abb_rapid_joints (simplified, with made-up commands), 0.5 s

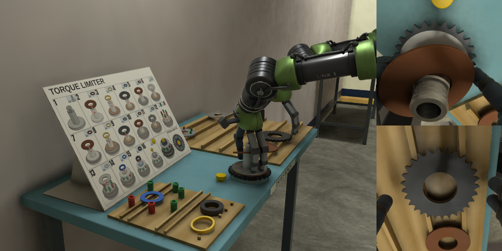R joints -33 -29 108 -30 -50 -129, 302 -127 59, 0 0 -100, -100 6 0, 116, tips 0 -67 145, 12 66 147, -12 66 146. L joints 2 -30 107 36 -54 120, 290 172 46, -5 -3 -100, 73 -69 -1, 71, tips 0 45 146, 12 -43 146, -12 -44 146. Torso joints 838. Base. Camera 14 1018 392, 46 -85 -28, -88 -47 0
T_ROB_R: MoveAbsJ [-33.2,-29.0,108.2,-30.5,-49.5,-129.3], v10, fine, tool0;
T_ROB_R: g_MoveTo 116.4;
T_ROB_R: Set_thumb [0.0,-67.5,145.2];
T_ROB_R: Set_index [11.5,65.8,146.7];
T_ROB_R: Set_middle [-11.5,66.3,146.2];
T_ROB_L: MoveAbsJ [2.0,-30.2,106.8,36.0,-54.1,120.0], v10, fine, tool0;
T_ROB_L: g_MoveTo 71.5;
T_ROB_L: Set_thumb [0.0,45.1,145.6];
T_ROB_L: Set_index [11.5,-43.4,146.3];
T_ROB_L: Set_middle [-11.5,-43.5,146.3];
Set_torso [837.5];
Set_base [0.0,0.0,0.0];

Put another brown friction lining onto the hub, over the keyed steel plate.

T_ROB_R: g_MoveTo 116.3;
T_ROB_R: Set_thumb [0.0,-67.4,145.3];
T_ROB_R: Set_middle [-11.5,66.4,146.2];
T_ROB_L: MoveAbsJ [2.7,-30.6,107.2,36.6,-54.5,119.2], v10, fine, tool0;
T_ROB_L: g_MoveTo 100.6;
T_ROB_L: Set_thumb [0.0,58.2,145.6];
T_ROB_L: Set_index [11.5,-60.0,146.5];
T_ROB_L: Set_middle [-11.5,-56.8,146.3];
